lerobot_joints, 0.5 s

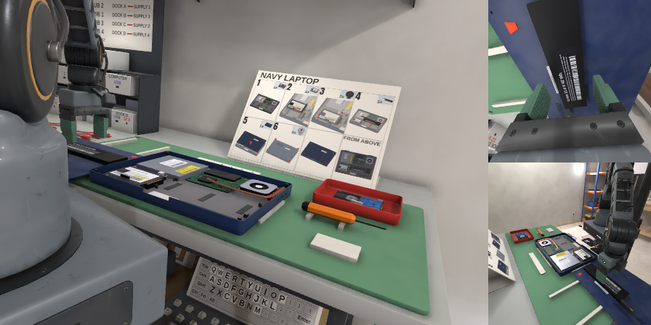R joints -55 48 81 0 52 -47, 375 442 69, 0 0 -100, -98 -19 0, 72. Torso joints 540. Base. Camera -6 -317 257, 78 57 -27, 62 -78 12
{"j1.pos": -54.5, "j2.pos": 47.8, "j3.pos": 80.5, "j4.pos": 0.1, "j5.pos": 51.6, "j6.pos": -46.6, "grip.pos": 77, "t1.pos": 539.9, "forward.pos": 0.0, "left.pos": 0.0, "turn_left.pos": 0.0}

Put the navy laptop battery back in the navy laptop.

{"j1.pos": -54.4, "j2.pos": 51.3, "j3.pos": 80.2, "j4.pos": 0.2, "j5.pos": 48.4, "j6.pos": -46.7, "grip.pos": 77, "t1.pos": 540.0, "forward.pos": 0.0, "left.pos": 0.0, "turn_left.pos": 0.0}
